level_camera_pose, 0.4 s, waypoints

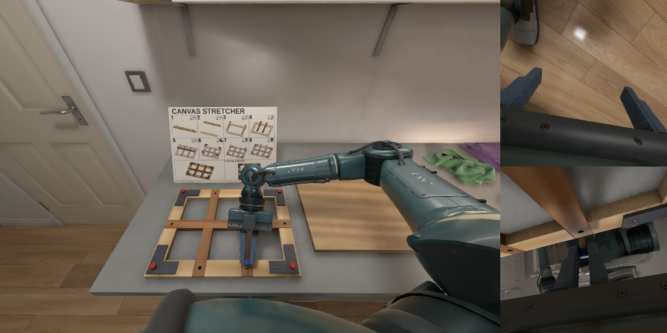R -7 458 195, -8 68 -73, 99 1 -11, 14. L -344 940 -220, 0 100 1, -94 1 -35, 110. Base. Head -20 39. Camera 1342, 0 63 77, 100 0 0
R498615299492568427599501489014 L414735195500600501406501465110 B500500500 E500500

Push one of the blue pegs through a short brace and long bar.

R498616299492569428599500489000 E501500
